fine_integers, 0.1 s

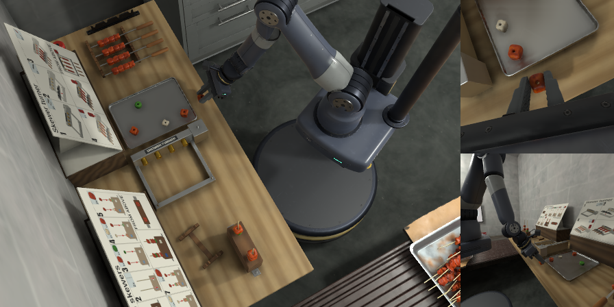R 255 -435 48, 52 -38 -76, -59 -81 0, 24. Base. Camera 904 178 1621, -31 -23 -92, -62 78 2
25492,-43495,4751,26260,-8554,9607,2362,0,0,0

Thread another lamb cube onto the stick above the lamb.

26115,-42544,9295,25989,-8482,9622,1734,0,-12,0
